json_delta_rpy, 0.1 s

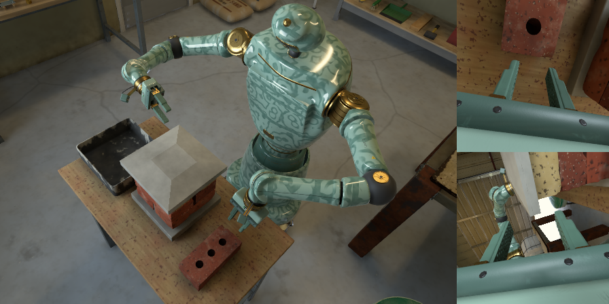R 522 -215 956, 9 96 -26, 0 -26 -97, 62. L 578 205 826, 25 -14 -96, 0 -99 15, 40. Base. Camera 981 447 1762, -49 -39 -78, -70 71 9

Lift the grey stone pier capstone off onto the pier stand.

{"left": {"position": {"x": 6.5, "y": 1.9, "z": 8.3}, "rotation": {"roll": -5.3, "pitch": -1.1, "yaw": -0.7}}}
